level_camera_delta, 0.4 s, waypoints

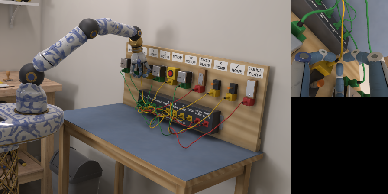R 4 363 2050, 21 97 14, -88 13 46, 17, tips 0 -17 132, 14 8 132, -15 9 133. Base. Camera 582, 2 23 97, 100 -7 0

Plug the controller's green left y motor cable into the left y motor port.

R385469397t500501500i500500500m499500500
